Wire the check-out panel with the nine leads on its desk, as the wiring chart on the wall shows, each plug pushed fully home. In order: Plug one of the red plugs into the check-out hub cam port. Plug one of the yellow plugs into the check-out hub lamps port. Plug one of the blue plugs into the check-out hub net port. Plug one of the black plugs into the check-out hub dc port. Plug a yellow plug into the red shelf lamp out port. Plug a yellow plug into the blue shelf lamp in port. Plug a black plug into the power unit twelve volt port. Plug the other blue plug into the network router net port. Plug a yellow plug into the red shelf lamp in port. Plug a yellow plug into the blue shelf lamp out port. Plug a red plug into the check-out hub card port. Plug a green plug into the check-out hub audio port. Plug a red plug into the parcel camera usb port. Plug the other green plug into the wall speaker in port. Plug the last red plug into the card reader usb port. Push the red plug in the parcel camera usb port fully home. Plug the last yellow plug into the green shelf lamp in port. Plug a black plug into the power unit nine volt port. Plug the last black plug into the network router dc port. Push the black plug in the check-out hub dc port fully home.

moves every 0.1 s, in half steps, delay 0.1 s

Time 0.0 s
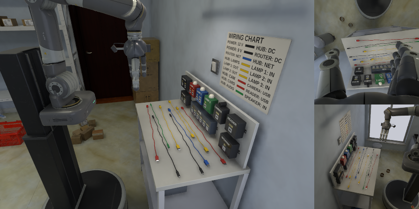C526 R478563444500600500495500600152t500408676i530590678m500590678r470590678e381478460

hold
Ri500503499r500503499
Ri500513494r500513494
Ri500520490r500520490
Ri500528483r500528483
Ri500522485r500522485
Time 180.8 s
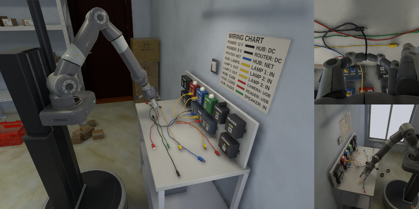C526 R502647538542590513485493599004t500484658i530607671m500511661r470594676e420501509

R571510574502490496500t500509494m500486492r500499501e515556557
R573510574500490496500t500511493m500484490e518558550
R571512574500490496500t500512492m500481488e521560544
R571512572501490494500t500514491m500479486r500501500e525564537
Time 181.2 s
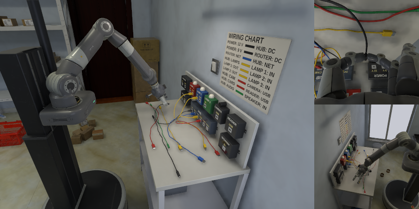C526 R518649555543589516477494597004t500484658i530607671m500511661r470594677e422514524

R571510568501490494500t500515490m500477484r500501500e526562531
R570510560502492496500m500476484
R564514543
R555516523502498498500
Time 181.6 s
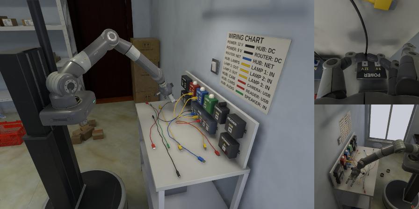C526 R533652569544588518471495596004t500484658i530607671m500511661r470595677e427529533

R542512511
R529508505
R516504502m500478485
R508502501t500511493i500499500m500483490r500499500
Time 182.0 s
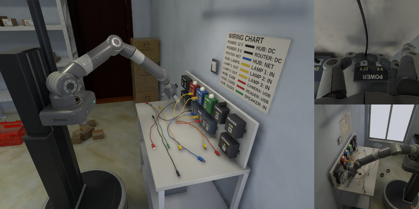C526 R541655572545587519470495595004t500484658i530607671m500511661r470595677e432538534

Rt500508495i500499501m500489493r500498500
hold
Ri500503498
Ri500504497r500501500
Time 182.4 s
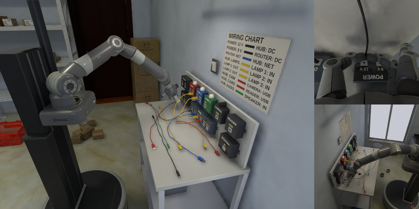C526 R542655572545587519470495595004t500484658i530603673m500511661r470593677e433539534

hold
hold
R510498499500500498500
R518496500
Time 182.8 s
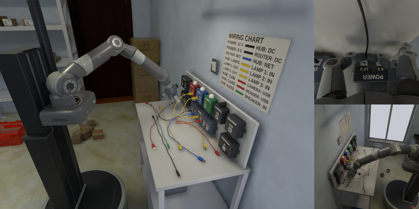C526 R542655572545587519470495595004t500484658i530602674m500511661r470594677e433539534

R520496502500502498500
R517498504
R513502505
R514502502
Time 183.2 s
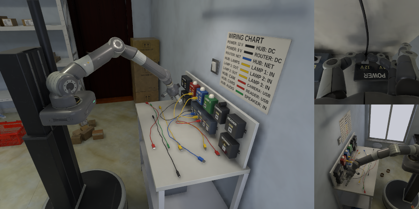C526 R546654573546587518471495596004t500484658i530602674m500511661r470594677e434541534

R514502502
R512498503
Rt500509495i500506496m500486492r500501499
Rt500510494m500484490
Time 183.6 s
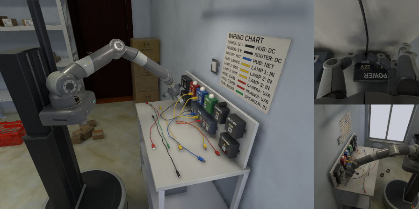C526 R548655573546587518471495596004t500484658i530602674m500511661r470594677e436544534

Rt500512492m500481488
Rt500513491m500479486
R506498501502500498500t500515490m500476484
R506498501505500489500
R504500500508498479500
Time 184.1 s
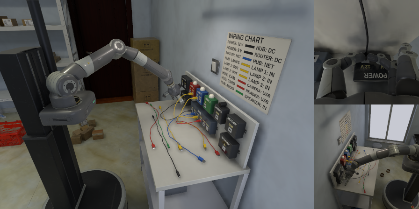C526 R548655573546587519471495596004t500484658i530602674m500511661r470595676e436543534

R504500500509498473500m500476483
R504500498509500473500
R503500496507500477500
R504500498507500477500
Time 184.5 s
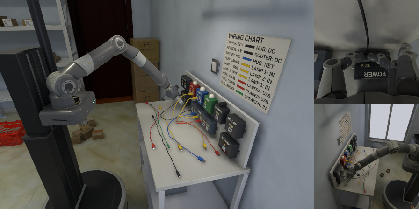C526 R548655573561576524469495595004t500484658i530602674m500511661r470595676e439536527

R506498499507498475500
R508496501509498475500
R510496501508498483500
R512498503
